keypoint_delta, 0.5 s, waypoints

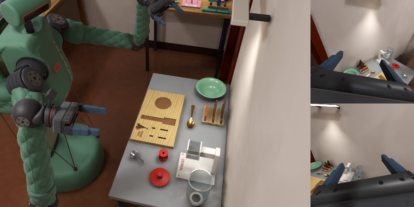R -166 645 548, 99 12 -4, 0 -31 -95, 110. L 88 708 1273, 68 17 -71, -73 20 -65, 110. Base. Camera 1958, 0 72 69, 100 0 0

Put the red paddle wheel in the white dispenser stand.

R509505495499502501499502500 L508504495500502501500502501 B461519500
